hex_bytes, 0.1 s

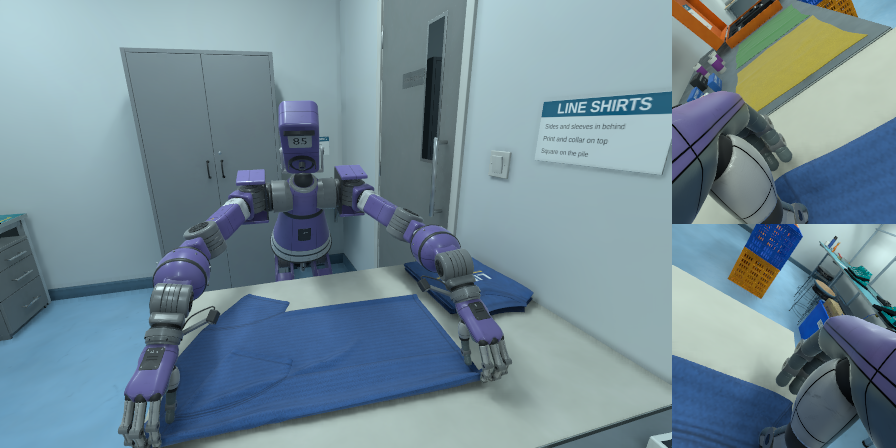R -318 503 428, 1 98 -21, 4 -21 -98, 42, tips 15 19 124, 21 75 126, 4 75 125, -13 76 122. L 289 502 557, 4 99 -12, -26 13 96, 41, tips 15 -19 124, 21 -75 125, 4 -75 125, -13 -76 122. Base. Camera 1334, -1 30 95, 100 2 0

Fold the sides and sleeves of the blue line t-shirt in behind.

8018037F38008008009178008008008008008008008008008008008008028027F680080080091A800800800800800800800800800800800800800800800
